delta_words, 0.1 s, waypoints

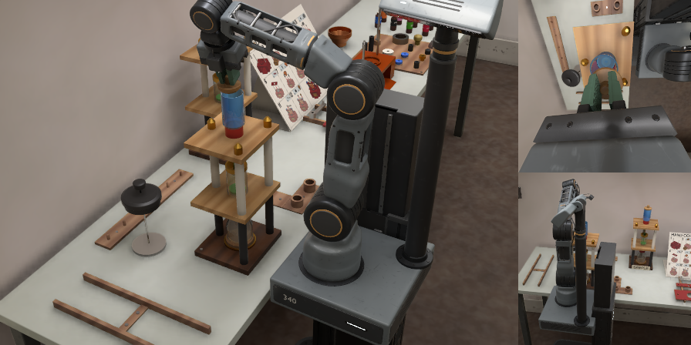R -85 658 1348, 13 94 31, 92 0 -40, 15. Base. Camera 2006, -1 57 82, 100 3 0

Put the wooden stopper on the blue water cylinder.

R right 4 down 9 away 17 ccw 2 close 15 B500500500
